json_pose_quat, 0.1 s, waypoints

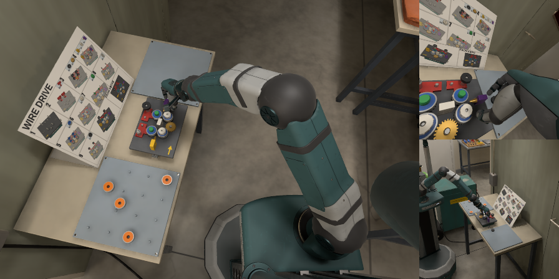R 526 432 983, -7 13 -99, 87 50 0, 26, tips 15 18 124, 15 75 125, 7 44 74. Base. Camera 13 329 1827, 39 -5 -92, -1 -100 5
{"arm": {"position": [0.526, 0.432, 0.983], "rotation": [0.064, -0.501, -0.862, -0.038], "gripper": 0.026, "thumb": [0.015, 0.018, 0.124], "index": [0.015, 0.075, 0.125], "middle": [0.007, 0.044, 0.074]}, "base": [0.000, 0.000, 0.000]}

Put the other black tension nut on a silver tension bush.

{"arm": {"position": [0.576, 0.422, 0.953], "rotation": [0.063, -0.498, -0.864, -0.039]}, "base": [-0.001, 0.000, 0.000]}
